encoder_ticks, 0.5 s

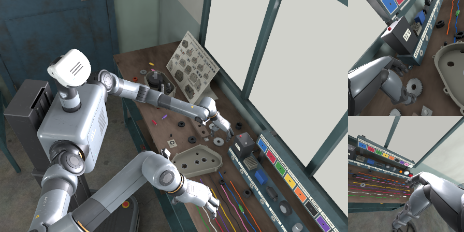R joints 52 101 -21 125 92 -79 46, 517 -300 450, 0 0 -100, 100 0 0, 96, tips 17 -13 122, 29 106 123, 6 107 125, -18 107 121. L joints 27 38 -25 83 37 -57 13, 674 287 55, 0 0 -100, -98 20 0, 63, tips 17 -7 123, 27 -87 125, 6 -86 124, -13 -40 67. Torso joints 687. Base. Camera 451 -707 1303, -2 66 -75, 99 9 5
2635,3199,1805,3472,3090,1152,2576,96,17,-13,122,29,106,123,6,107,125,-18,107,121,2355,2483,1766,2995,2471,1394,2200,63,17,-7,123,27,-87,125,6,-86,124,-13,-40,67,687,0,0,2048

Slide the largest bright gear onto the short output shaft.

2635,3198,1805,3472,3090,1152,2576,96,17,-13,122,29,106,124,6,107,125,-18,107,121,2349,2458,1749,2937,2457,1450,2185,63,17,-7,124,27,-86,125,6,-87,124,-13,-40,67,687,0,0,2048
